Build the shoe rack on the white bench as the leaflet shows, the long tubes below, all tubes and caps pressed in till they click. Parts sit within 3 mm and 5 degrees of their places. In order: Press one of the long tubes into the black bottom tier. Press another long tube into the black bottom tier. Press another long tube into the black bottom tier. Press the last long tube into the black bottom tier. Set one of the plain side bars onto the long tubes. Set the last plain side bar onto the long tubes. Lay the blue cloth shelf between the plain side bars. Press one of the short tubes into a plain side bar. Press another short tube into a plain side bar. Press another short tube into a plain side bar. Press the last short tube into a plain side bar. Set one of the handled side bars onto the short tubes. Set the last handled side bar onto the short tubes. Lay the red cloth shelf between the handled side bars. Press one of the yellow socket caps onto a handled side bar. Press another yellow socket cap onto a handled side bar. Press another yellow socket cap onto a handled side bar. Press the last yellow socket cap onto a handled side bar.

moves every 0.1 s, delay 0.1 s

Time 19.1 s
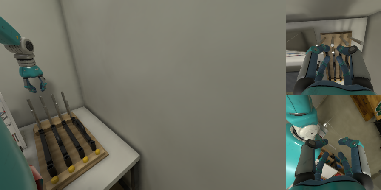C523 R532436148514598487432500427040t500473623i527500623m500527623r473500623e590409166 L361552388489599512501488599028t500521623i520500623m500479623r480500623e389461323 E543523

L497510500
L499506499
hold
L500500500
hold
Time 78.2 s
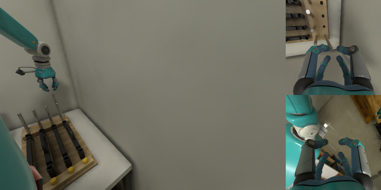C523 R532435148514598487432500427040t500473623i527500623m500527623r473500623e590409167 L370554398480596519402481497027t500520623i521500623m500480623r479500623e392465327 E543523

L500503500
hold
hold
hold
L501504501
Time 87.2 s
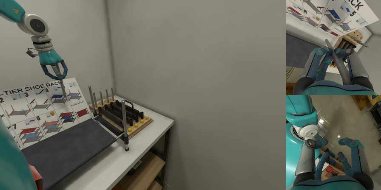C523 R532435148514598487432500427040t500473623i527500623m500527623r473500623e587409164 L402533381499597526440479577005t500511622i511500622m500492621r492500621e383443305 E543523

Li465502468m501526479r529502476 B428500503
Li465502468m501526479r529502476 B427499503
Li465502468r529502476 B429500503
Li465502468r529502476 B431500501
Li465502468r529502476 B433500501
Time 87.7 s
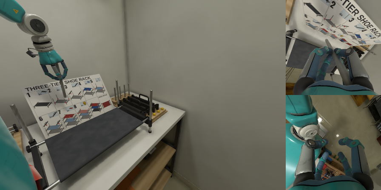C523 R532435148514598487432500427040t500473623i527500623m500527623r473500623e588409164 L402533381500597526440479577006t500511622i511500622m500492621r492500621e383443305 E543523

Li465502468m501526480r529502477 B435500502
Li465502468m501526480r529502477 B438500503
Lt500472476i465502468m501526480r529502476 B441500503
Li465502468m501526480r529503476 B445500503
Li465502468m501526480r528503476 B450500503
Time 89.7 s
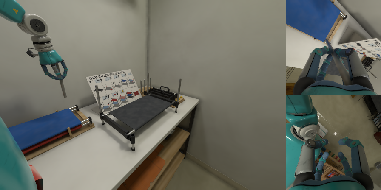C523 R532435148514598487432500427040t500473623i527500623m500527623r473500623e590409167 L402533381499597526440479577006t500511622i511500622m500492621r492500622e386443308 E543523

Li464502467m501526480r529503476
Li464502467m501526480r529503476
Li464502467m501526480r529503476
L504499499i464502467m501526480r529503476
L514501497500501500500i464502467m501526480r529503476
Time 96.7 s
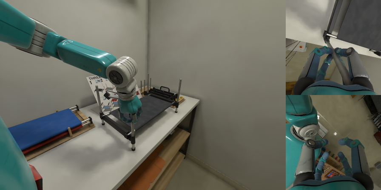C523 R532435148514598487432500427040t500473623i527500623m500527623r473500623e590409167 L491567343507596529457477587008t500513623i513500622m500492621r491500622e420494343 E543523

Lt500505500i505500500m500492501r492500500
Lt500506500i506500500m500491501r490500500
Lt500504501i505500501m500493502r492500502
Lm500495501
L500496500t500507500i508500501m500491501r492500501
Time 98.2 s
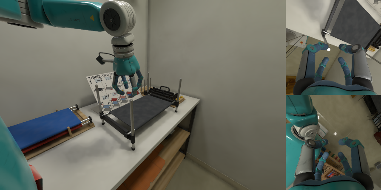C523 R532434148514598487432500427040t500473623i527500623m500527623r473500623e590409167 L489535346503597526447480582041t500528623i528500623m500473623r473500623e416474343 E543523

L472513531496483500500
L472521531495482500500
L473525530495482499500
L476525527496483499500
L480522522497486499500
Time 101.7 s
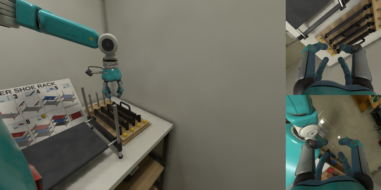C523 R532434148514598487432500427040t500473623i527500623m500527623r473500623e590409167 L468550370495599513414489549041t500528623i528500623m500473623r473500623e405475338 E543523

B538500501
B532500501
B525500501
B517500501
B510500501
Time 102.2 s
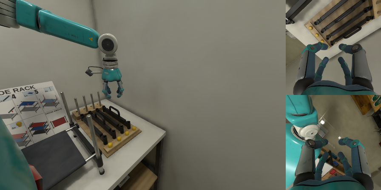C523 R532434148514598487432500427040t500473623i527500623m500527623r473500623e590409166 L468550370495599513414489549041t500528623i528500623m500473623r473500623e405475338 E543523

hold
hold
Re502496499 L493504505499496500500 B500500500
L488511512498492499500
L482519520498488499500
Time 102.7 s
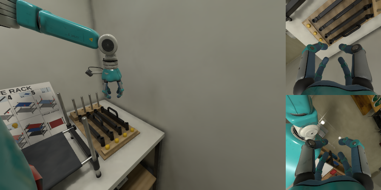C523 R532435148514598487432500427040t500473623i527500623m500527623r473500623e590409167 L467552371495599512413490547041t500528623i528500623m500473623r473500623e406476339 E543523

L476524524497484498500
L472524526497483497500
L471524525497483498500
L472527522497482498500
L475530519497483497500
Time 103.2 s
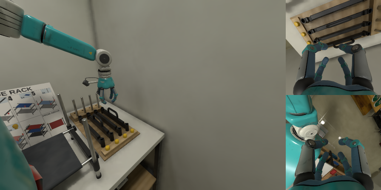C523 R532436148514598487432500427040t500473623i527500623m500527623r473500623e591409167 L454565383496600505402495521041t500528623i528500623m500473623r473500623e406481338 E543523

L481530514498485497500
L488528508498488498500
L494522503499492499500
L498515501500495500500
L499508500500498500500
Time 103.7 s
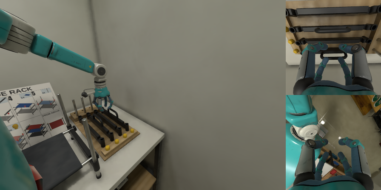C523 R532436148514598487432500427040t500473623i527500623m500527623r473500623e590409166 L446581390500600500400500495041t500528623i528500623m500473623r473500623e409493339 E543523

hold
L500499500
hold
hold
hold
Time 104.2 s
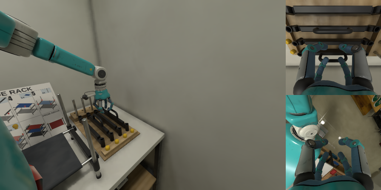C523 R532436148514598487432500427040t500473623i527500623m500527623r473500623e590409166 L445583390500600500400500494041t500528623i528500623m500473623r473500623e409493339 E543523

L501505500
L501512500
L501523500
L500530500
L500529499
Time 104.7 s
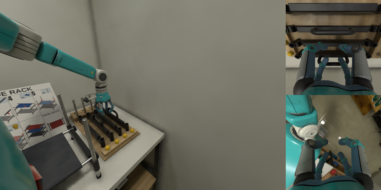C523 R532436148514598487432500427040t500473623i527500623m500527623r473500623e590409167 L446591390500600500400500495041t500528623i528500623m500473623r473500623e413500339 E543523

L500523500
L500515500
L500509500
hold
hold
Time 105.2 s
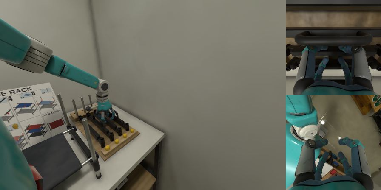C523 R532436148514598487432500427040t500473623i527500623m500527623r473500623e590409166 L446601390500600500400500495041t500528623i528500623m500473623r473500623e417506338 E543523

hold
Lt500492500i493500500m500507500r508500500
Lt500495499i494500499m500505499r506500499
Lt500482492i474500488m500525488r526500487
Lt500469479i459500468m500541468r541500467
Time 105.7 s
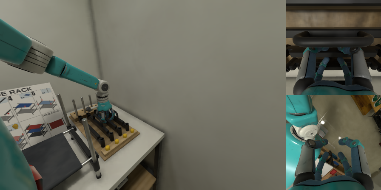C523 R532436148514598487432500427040t500473623i527500623m500527623r473500623e590409166 L446601390500600500400500495033t500523623i524500623m500476623r477500623e416506338 E543523

Lt500470478i461500466m500539467r539500466
Lt500474482i462500469m500536471r536500470
Li462500468m500536470r537500469
Lt500473481i461500466m500537468r538500467
Lt500472478i459500462m500539464r539500463
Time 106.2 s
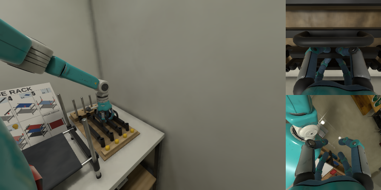C523 R532436148514598487432500427040t500473623i527500623m500527623r473500623e590409166 L446601390500600500400500495020t500517620i518500621m500483620r483500620e416506338 E543523

Lt500469475i457500456m500541458r542500457
Lt500469474i457500455m500542457r542500456
L499496499t500468473m500542455r542500454
L499489499
L499479500
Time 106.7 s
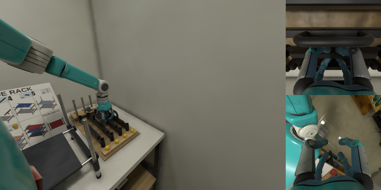C523 R532436148514598487432500427040t500473623i527500623m500527623r473500623e590409166 L446600390500600500400500495020t500517620i518500620m500483620r483500620e415504338 E543523

L500469500
L500459498
L499452495
L498449489
L496450482
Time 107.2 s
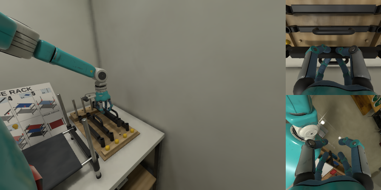C523 R532436148514598487432500427040t500473623i527500623m500527623r473500623e590409166 L446580388500600500400500495020t500516620i518500620m500483620r483500620e406488338 E543523

L494454474
L493458468499499500500
L492461464
L492463462t500469474i457500454
L492463462
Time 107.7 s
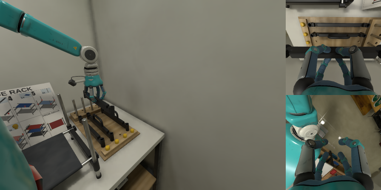C523 R532436148514598487432500427040t500473623i527500623m500527623r473500623e590409166 L442557372500600500400500493020t500516620i518500620m500483620r483500620e394466329 E543523

L493463463
L493463462
L493464462
L492464461500500500500e493461465
L491466460
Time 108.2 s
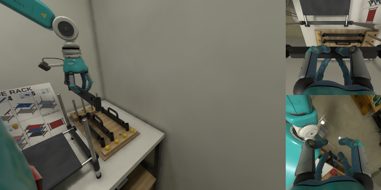C523 R532436148514598487432500427040t500473623i527500623m500527623r473500623e590409166 L438537351500600500400500493020t500516620i518500620m500483620r483500620e389443312 E543523

L492475466
L495488478
L498499489
L499507496
L500507500
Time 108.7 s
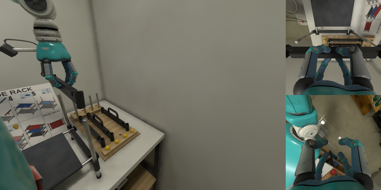C523 R532436148514598487432500427040t500473623i527500623m500527623r473500623e590409167 L435530338500600500400500493020t500516620i518500620m500483620r483500620e388435303 E543523

L500504500
hold
hold
hold
L500505500502500497500
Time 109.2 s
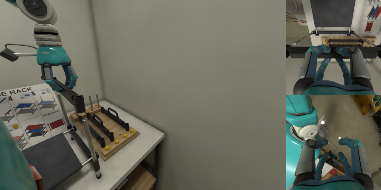C523 R532436148514598487432500427040t500473623i527500623m500527623r473500623e590409167 L435532338500600500400500493020t500516620i518500620m500483620r483500620e388435304 E543523

L500510499504500494500t500469476i457499454r542499454
L500511498
L500510499
L500510500
L500510500
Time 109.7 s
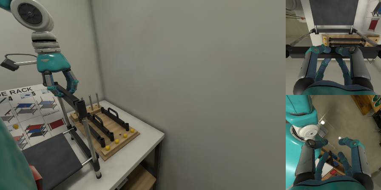C523 R532436148514598487432500427040t500473623i527500623m500527623r473500623e591409167 L435537338505600504400505493020t500516620i518500620m500483620r483500620e388436304 E543523

L500507500
L500504499
hold
L500500500
hold
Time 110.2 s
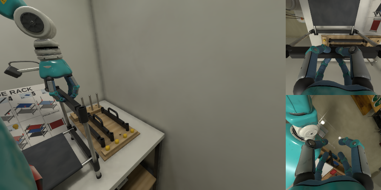C523 R532436148514598487432500427040t500473623i527500623m500527623r473500623e591409167 L435541338505600504400505493020t500516620i518500620m500483620r483500621e389438307 E543523

hold
L500501500
L500504500
L500505500
L500505500i457499454m500542454r542499453
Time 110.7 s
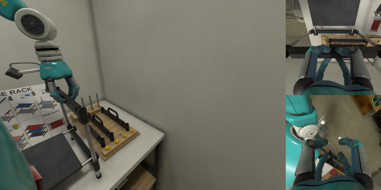C523 R532436148514598487432500427040t500473623i527500623m500527623r473500623e591409167 L435542338505600504400505493020t500516620i518500620m500483620r483500621e389439308 E543523

L500505500
L500505500
hold
L500503500500500499500
hold
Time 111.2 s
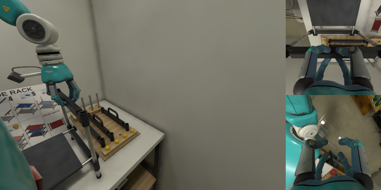C523 R532436148514598487432500427040t500473623i527500623m500527623r473500623e590409167 L435544339505600504400505494020t500516620i518500620m500483620r483500620e389440309 E543523

hold
L500501500t500476483i463499468m501537468r537499467
L500499500t500491496i484499492m500515492r516499492
L500497500t500501500i501500500m500499500r499500500
Lt500502500i502500500m500498500r498500500
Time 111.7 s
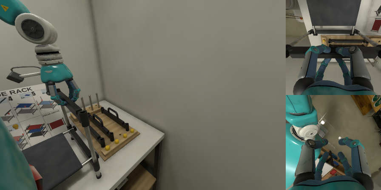C523 R532436148514598487432500427040t500473623i527500623m500527623r473500623e590409166 L435544338505600504400506494021t500517620i518500620m500483620r483500621e389439309 E543523

L500497500t500503500i504500500m500497500r497500500
Lt500503500i505500501m500497500r497500500
Lt500503500i506500501m500497500r497500500
Lt500502500i506500502
Lt500504500i510500502m500496500r495500500
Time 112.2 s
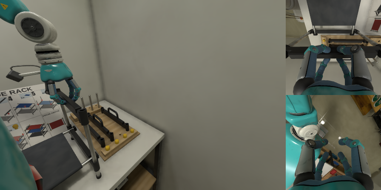C523 R532436148514598487432500427040t500473623i527500623m500527623r473500623e590409166 L435543338506600504400506494030t500522620i519500619m500478621r478500621e389439308 E543523

Lt500507501i515500503m500493501r493500501
Lt500507502i518500504m500493502r492500502
Lt500505502i519500505m500494502
Lt500503501i520500505r496500501
Lt500502501i520500505m500497501
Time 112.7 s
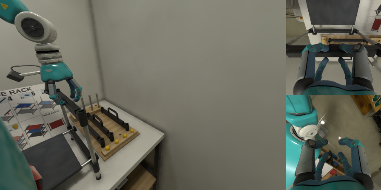C523 R532436148514598487432500427040t500473623i527500623m500527623r473500623e590409166 L435543339506600505400506494045t500530622i524500620m500471622r470500623e389439308 E543523

Li521500505
Li503500500
Li492500499
Li490500498
Li493500499
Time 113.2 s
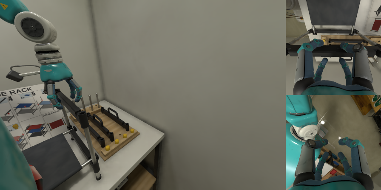C523 R532436148514598487432500427040t500473623i527500623m500527623r473500623e590409166 L435543338506600504400506494050t500532623i537500624m500468623r469500623e389439308 E543523

L500495500
L500489500
L500484500500502500500
L501481500500505500500
L502481502499509500500
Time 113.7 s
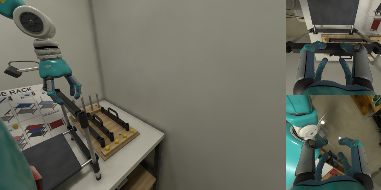C523 R532436148514598487432500427040t500473623i527500623m500527623r473500623e590409167 L435539338506600504400506496050t500532623i532500623m500468623r469500623e389436305 E543523

L504484506499513499500
L506487510499516498500
L507490512498516498500
L508493513498516498500
L509494513499517497500
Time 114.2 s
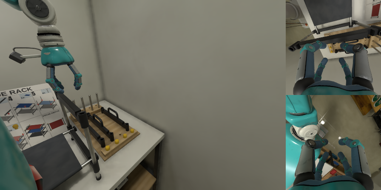C523 R532436148514598487432500427040t500473623i527500623m500527623r473500623e590409167 L438531343509600499403509522050t500532623i532500623m500468623r469500623e388438306 E543523

L509495513499517497500
L509495513499516497500
L508496512499515497500
L507497510500513497500
L504498506500508498500
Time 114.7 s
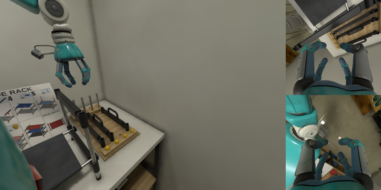C523 R532436148514598487432500427040t500473623i527500623m500527623r473500623e590409166 L443529349513599494413515547050t500532623i532500623m500468623r469500623e388442310 E543523

L501499502500503499500
L500499500
L500499500
hold
B503500500
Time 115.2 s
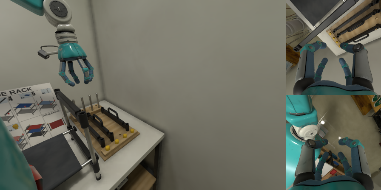C523 R532436148514598487432500427040t500473623i527500623m500527623r473500623e590409167 L444529351515599493417516554050t500532623i532500623m500468623r469500623e388444312 E543523

B514500500
B528500500
B540500501
B549500501
B555500502
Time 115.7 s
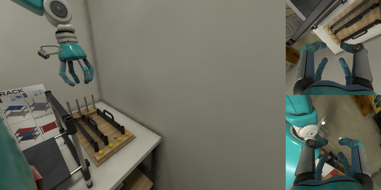C523 R532436148515598487432500427040t500473623i527500623m500527623r473500623e591409167 L444529351515599493417516554050t500532623i532500623m500468623r469500623e388444312 E543523

B559500502
B557500503
B551500503
B542501503
B530501502
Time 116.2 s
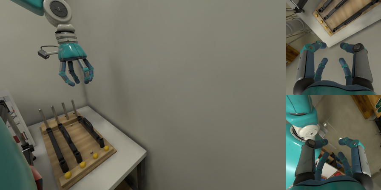C523 R532436148514598486432500427040t500473623i527500623m500527623r473500623e590409166 L444529351515599493417516553050t500532623i532500623m500468623r469500623e387444311 E543523

B516501498
hold
hold
hold
hold
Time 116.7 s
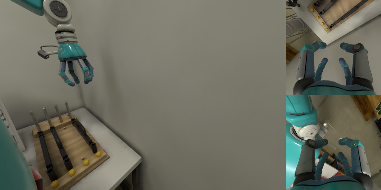C523 R532436148514598487432500427040t500473623i527500623m500527623r473500623e591409167 L444529351515599493417516554050t500532623i532500623m500468623r469500623e388444312 E543523

hold
hold
hold
hold
hold
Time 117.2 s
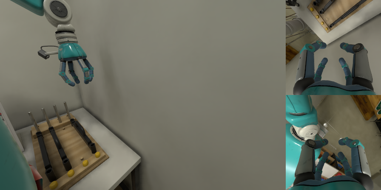C523 R532436148514598487432500427040t500473623i527500623m500527623r473500623e591409167 L444529351515599493417516554050t500532623i532500623m500468623r469500623e388444312 E543523

L500504502500504500500t500498500i498500500m500502500r501500500 B500500500
L498509503500508501500t500496499i494500499m500506499r505500499
L496514504500513501500t500483494i476500491m500524491r523500491
L495517505501516501500t500496499i494500499m500506499r506500499
L495519505501518501500t500486495i481500492m500520491r519500492
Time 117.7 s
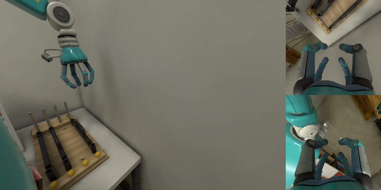C523 R532436148514598487432500427040t500473623i527500623m500527623r473500623e591409167 L443534352513599491426516565027t500522620i519500620m500481620r480500619e389447315 E543523

L495519505501518501500t500507503i510500504m500490504r490500504
L494520504501518501500m500489504r490500504
L493520504501518501500
L493519504501518500500
L494519504501518500500
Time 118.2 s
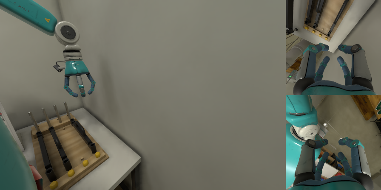C523 R532436148514598487432500427040t500473623i527500623m500527623r473500623e590409166 L440546355508599489452513587039t500527623i526500623m500474623r474500623e390454321 E543523

L494519503501518501500
L492519503501517501500
L492519503501517500500
L492519503501518500500
L491519502502518501500
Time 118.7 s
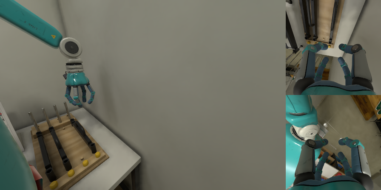C523 R532436148514598487432500427040t500473623i527500623m500527623r473500623e590409166 L436556356504599489480512597041t500528623i527500623m500473623r473500623e391459324 E543523

L490518501502518500500
L490517500501518500500
L489518499501518500500
L488517499502517500500
L487516498502518500500
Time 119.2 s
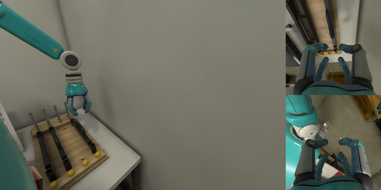C523 R532436148514598487432500427040t500473623i527500623m500527623r473500623e590409166 L431566357500600490515510598041t500528623i527500623m500473623r473500623e391464326 E543523

L486514496501518500500
L484513494501517500500
L483510493501517500500
L482507491501518499500
L482505490501518499500
